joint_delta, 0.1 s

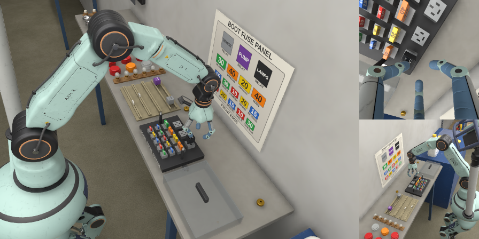R joints 6 28 93 1 51 -5, 513 -51 968, 0 0 -100, 100 -2 0, 46, tips 0 -30 145, 27 16 147, -27 16 147. Torso joints 278. Base. Camera 61 -675 1753, 37 63 -69, 89 -44 7

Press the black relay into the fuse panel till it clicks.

R501513505501478498501t500498502i500500500m500500500 B500500500
